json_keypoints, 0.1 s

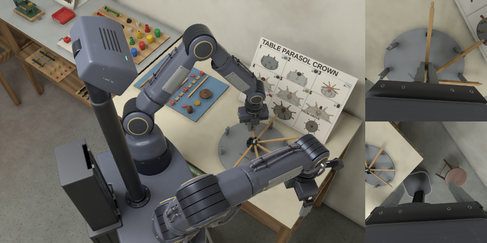R 404 -262 331, 0 0 -100, -15 -99 0, 110. L 487 156 79, 1 0 -100, 97 -25 0, 7. Base. Camera 3 -648 1364, 15 59 -80, 94 -34 -8
{"right": {"points": [403.8, -262.3, 451.3, 413.7, -197.6, 331.6, 393.8, -326.1, 331.1]}, "left": {"points": [486.5, 155.6, 198.7, 500.1, 152.9, 78.7, 474.1, 159.6, 78.6]}, "base": [0.0, 0.0, 0.000]}

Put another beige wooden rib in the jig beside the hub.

{"left": {"points": [487.1, 154.4, 195.0, 497.3, 152.6, 75.1, 477.9, 157.4, 75.0]}}
